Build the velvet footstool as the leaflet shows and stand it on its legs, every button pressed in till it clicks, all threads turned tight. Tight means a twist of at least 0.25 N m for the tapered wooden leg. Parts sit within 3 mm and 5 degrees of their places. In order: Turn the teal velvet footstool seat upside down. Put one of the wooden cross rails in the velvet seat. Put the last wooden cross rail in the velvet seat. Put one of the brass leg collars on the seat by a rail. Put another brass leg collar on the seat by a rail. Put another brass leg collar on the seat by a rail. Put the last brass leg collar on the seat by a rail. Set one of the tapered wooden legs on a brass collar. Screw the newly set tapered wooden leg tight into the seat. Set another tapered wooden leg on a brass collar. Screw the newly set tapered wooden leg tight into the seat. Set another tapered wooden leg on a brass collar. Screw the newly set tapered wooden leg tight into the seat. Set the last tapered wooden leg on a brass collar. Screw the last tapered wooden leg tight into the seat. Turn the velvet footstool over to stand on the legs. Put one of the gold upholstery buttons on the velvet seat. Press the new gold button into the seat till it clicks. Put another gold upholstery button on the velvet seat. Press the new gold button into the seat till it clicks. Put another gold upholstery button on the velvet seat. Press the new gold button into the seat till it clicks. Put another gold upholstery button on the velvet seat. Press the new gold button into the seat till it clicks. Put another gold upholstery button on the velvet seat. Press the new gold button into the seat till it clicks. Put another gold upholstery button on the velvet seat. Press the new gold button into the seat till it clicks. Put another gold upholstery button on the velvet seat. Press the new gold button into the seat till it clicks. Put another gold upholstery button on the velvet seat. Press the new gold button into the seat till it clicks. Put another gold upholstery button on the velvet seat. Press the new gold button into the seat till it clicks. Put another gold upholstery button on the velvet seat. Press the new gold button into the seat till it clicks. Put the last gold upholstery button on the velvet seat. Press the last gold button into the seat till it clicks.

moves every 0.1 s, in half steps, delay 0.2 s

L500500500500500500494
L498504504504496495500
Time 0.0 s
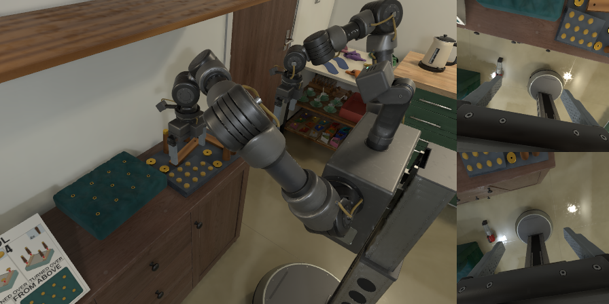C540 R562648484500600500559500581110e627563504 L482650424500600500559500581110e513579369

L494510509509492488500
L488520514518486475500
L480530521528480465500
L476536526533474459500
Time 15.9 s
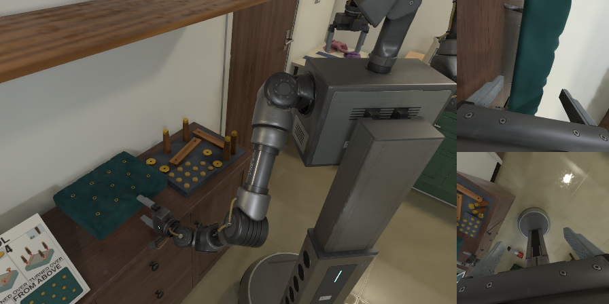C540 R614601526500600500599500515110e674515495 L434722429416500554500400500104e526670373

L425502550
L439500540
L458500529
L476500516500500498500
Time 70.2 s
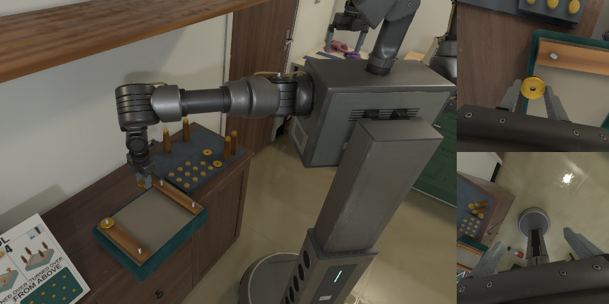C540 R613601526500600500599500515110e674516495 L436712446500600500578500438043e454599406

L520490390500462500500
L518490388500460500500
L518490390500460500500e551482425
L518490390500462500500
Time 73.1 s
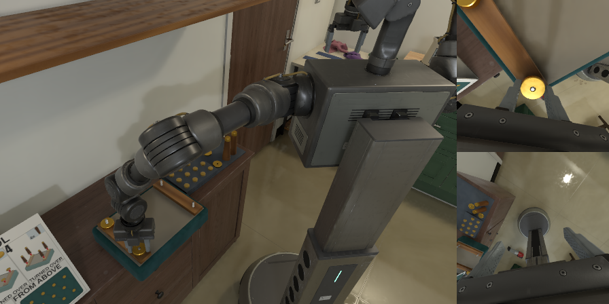C540 R614601526500600500599500515110e674516495 L447717381500600500599500513043e481597366

L502510500
L502510502
hold
L500502500
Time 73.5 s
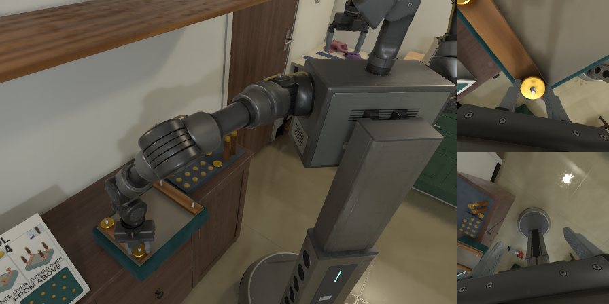C540 R614601526500600500599500515110e674516495 L447719381500600500599500513043e481599366

hold
hold
L500500500500500500512
hold
hold
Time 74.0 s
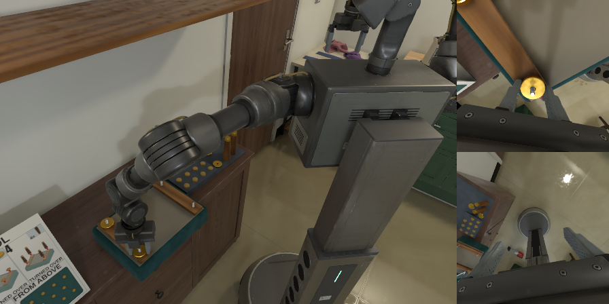C540 R614601526500600500599500515110e674516495 L447720381500600500599500513043e480599366

hold
L502498500
L503488506500502500500
L504476516500506500500
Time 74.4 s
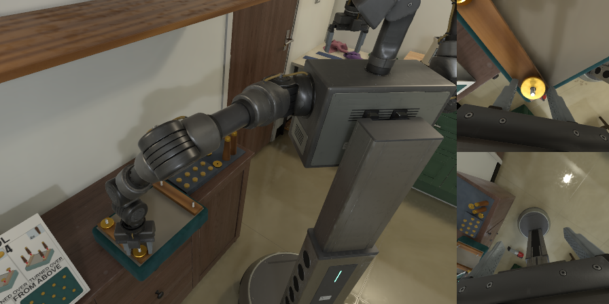C540 R614601526500600500599500515110e674516495 L447720381500600500599500513055e480599367

L512474541500516500500
L520480564500526500500
L525490585500532500500
L526498595500536500500
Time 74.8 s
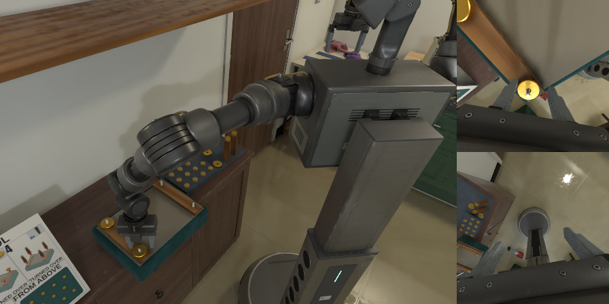C540 R614601526500600500599500515110e674516495 L448716386500600500600500506055e480596367

L527502597500538500500
L527504597500540500500e460510544
L529504597500538500500e459516549
L529502599500538498500e459520551
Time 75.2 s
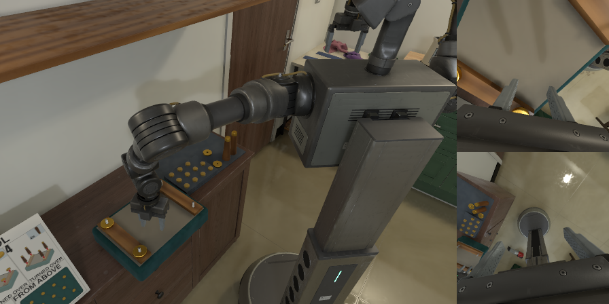C540 R614601526500600500599500515110e674516495 L454715405500600500598500480055e474594374

L527502597502538500500e458516557
L527504597500538500500e456518567
L529504597500538500500
L529502599500538500500
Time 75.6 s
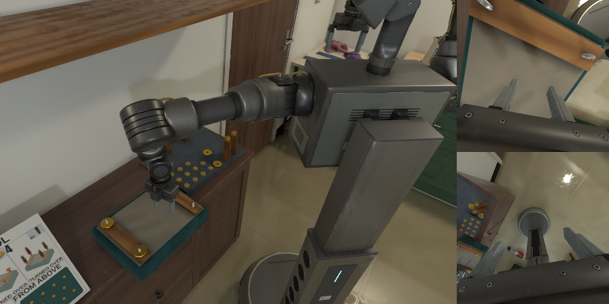C540 R614601526500600500599500515110e674516495 L459716425500600500589500454055e465598384

L529502597500538498500
L529502597500540500500
L528506595500538500500
L529508597500538500500
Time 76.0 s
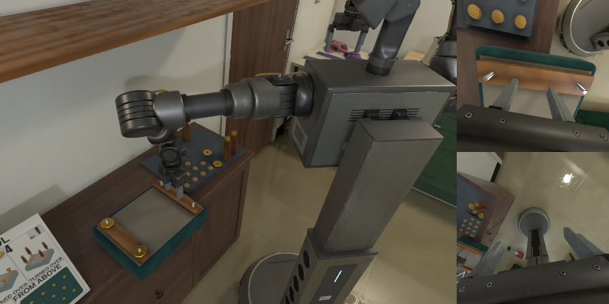C540 R614601526500600500599500515110e674516494 L465717445500600500573500432055e456602401

L527512599500538500500
L527516599500538500500
L529518597500538500500
L529518597500538500500e496520610
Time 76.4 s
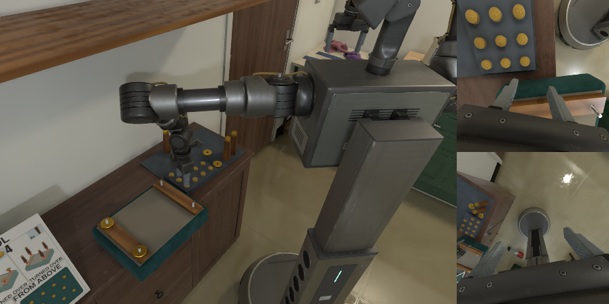C540 R614601526500600500599500515110e674516494 L471719465500600500552500414055e450607421

L529518597500538500500e505518613
L527518597500538500500e513518611
L529520597500540500500e518520605
L529520597502538500500e523518598
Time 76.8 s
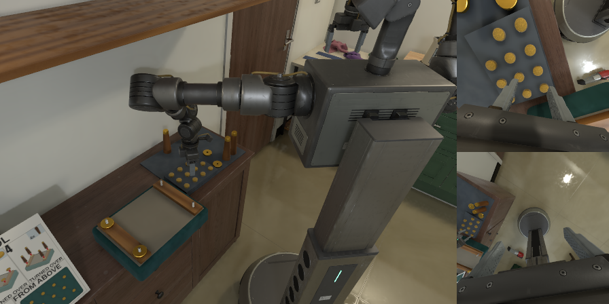C540 R614601526500600500599500515110e674516494 L476723485500600499527500404055e450611444

L529520597502538500500e529518597
L529518597500538500500e535516598
L527518597500538500500e541518595
L529520597500538500500e544516588
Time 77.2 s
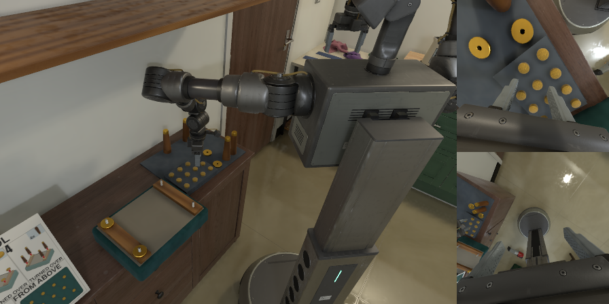C540 R614601526500600500599500515110e674516495 L482727505500600500500500400055e454615465

L528526593500538500500e549520586
L526530589502536500500e553522581
L521528572502528500500
L513524549502518500500
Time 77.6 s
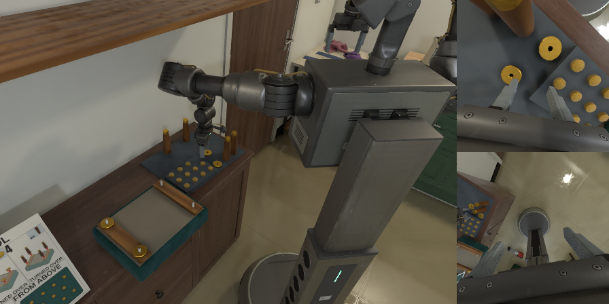C540 R614601526500600500599500515110e674516494 L488732524500600499473499404055e464619484

L508514525500510502500
hold
hold
hold
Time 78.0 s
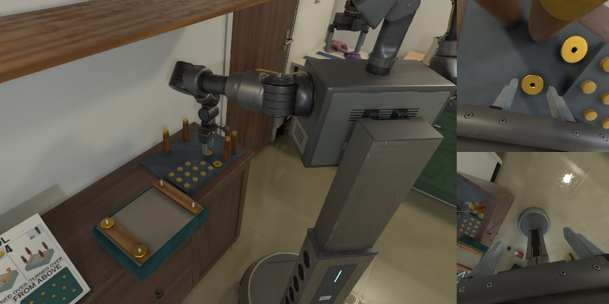C540 R614601526500600500599500515110e674516494 L490736533500600499461499408055e471622494

hold
L498508500
L498516500
L498522498
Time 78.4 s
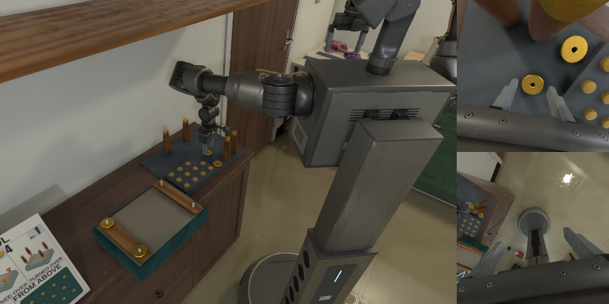C540 R614601526500600500599500515110e674516494 L490736533500600500461500408055e471622494

L498520500
L498514498
hold
L500500500
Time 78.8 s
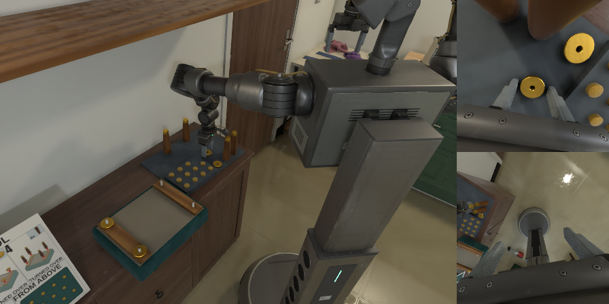C540 R614601526500600500599500515110e674516495 L490740533500600500461500408055e472625495

L500500500502500500460
L500500500502500498460
L500500500500500498460
L500498500500500500460
L502498500500500500490
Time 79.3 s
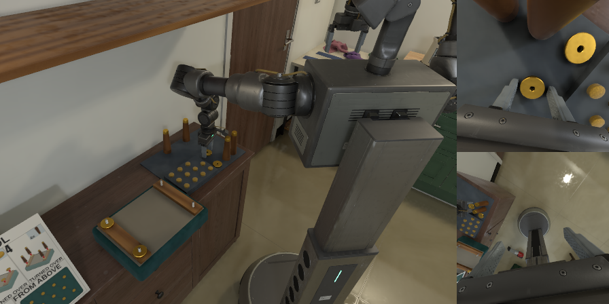C540 R614601526500600500599500515110e674516495 L490740533500600500461500408049e472626494

L500500500500500500490
L500500502500500500490
hold
hold
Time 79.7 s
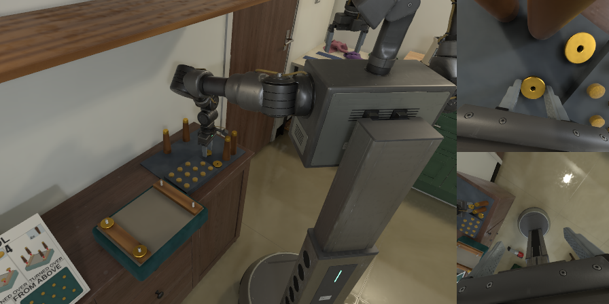C540 R614601526500600500599500515110e674516495 L490740533500600500461500408043e472626494

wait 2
L500480498
L499462494500502500500
L489444479500510500500
L479442457498518500500
